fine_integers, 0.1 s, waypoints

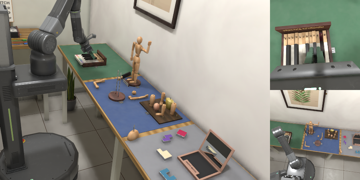R 473 246 54, 54 -1 -84, -2 -100 0, 10. Base. Camera -211 -1418 799, 48 73 -48, 86 -49 13
47295,24643,5397,30104,-343,8767,993,0,0,0

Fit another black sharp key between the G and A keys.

47285,24682,5021,30146,-356,8718,46,14,73,1
